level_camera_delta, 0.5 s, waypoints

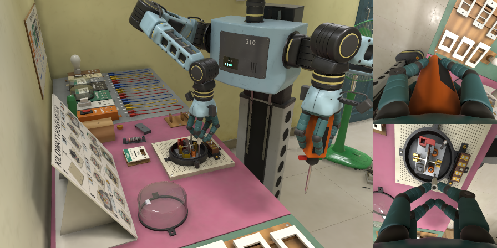R 47 497 902, -1 100 1, 82 0 58, 7, tips 18 -12 130, 19 11 130, -19 7 129, -19 -7 129. L 280 354 604, 0 100 0, -72 0 -69, 19, tips 19 17 130, 19 -18 130, -19 -17 130, -19 17 130. Base. Camera 612, -1 45 89, 100 1 0

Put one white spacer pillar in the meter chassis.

R500548500500500500493t500504499i500493497m500498499r500502499 L500499500500500500485t499473486i502543468m502542469r502457468 B500500500
